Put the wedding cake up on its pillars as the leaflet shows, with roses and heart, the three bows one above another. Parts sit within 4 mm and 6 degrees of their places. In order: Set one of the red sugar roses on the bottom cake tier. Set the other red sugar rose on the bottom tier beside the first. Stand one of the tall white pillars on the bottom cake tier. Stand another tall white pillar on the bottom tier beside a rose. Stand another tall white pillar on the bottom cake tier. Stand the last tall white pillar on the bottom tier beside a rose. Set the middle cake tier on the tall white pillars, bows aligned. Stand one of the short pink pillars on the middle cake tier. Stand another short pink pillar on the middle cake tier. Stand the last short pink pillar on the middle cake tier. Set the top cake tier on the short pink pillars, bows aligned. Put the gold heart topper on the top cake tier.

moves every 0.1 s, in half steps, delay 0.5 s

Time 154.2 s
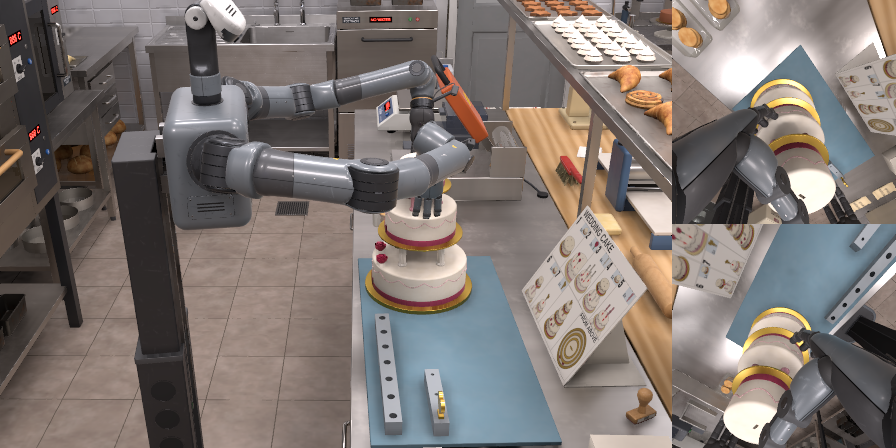C526 R559687689507530595495595470096t517463606i532629606m506631607r479631604e515640574 L561687735496531405502405469096t517537606i532370606m506369607r480370604e472659763

R498500500t500509508i499490510m500494507r502481508
Rt500516512i498482514m500490510r506434503
Rt500521513i498483512m500480514r507418478
Rt500517509i498486508m500485510r505433455
Rt500510505i499492504r502469459
Rm500493504
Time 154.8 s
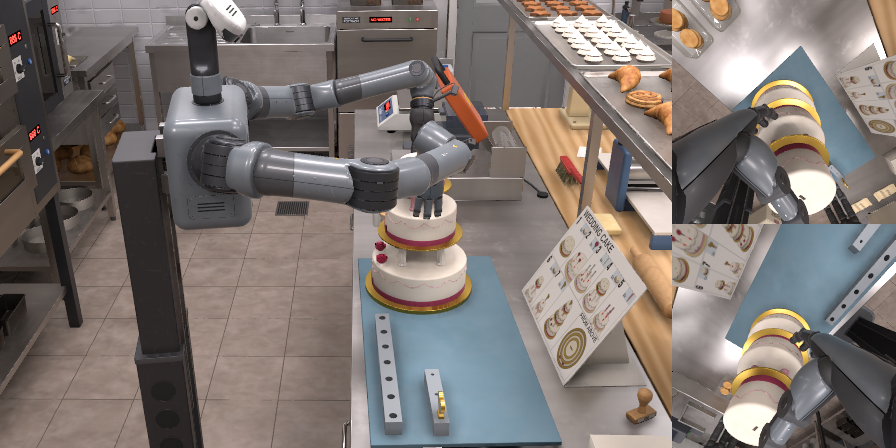C526 R559687688507530595495595470096t517463606i532629607m506631607r480631604e515639574 L561687735497531405502405469096t517537606i532370606m506369607r480370604e472659763

Ri500497501m500495502r500498493
R500500496498498500500t500503501i499492502m500494502 L500498500502500498500
R499508480494494496500t499508502i499487502m500490501r500500499 L496492508506506496500
R500516460491488490500t499511502i498484501m500488500 L493482518508514492500
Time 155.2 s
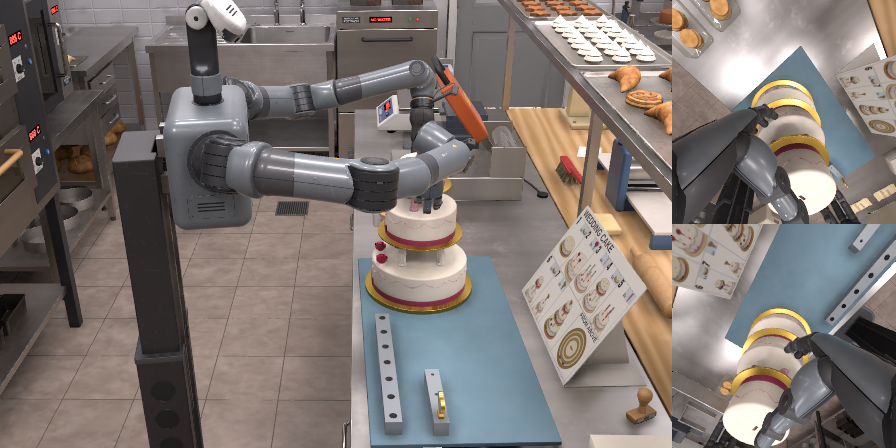C526 R559687688507530595495595470096t517483620i530612621m506614621r487548589e515639574 L561687735497531405502405469096t517537606i532370606m506369607r480370604e472659763

R499526440487480487500t500510501i499488500m500489500 L491474525511520485500
R498532426483474483500t500511500i499489500m500489500e488488463 L488468529515524481500
R498532422481472481500t500510500i499488500m500488500 L488464531517526479500
R498530422481472481500t500510500i499488500m500488500 L488462535517526479500
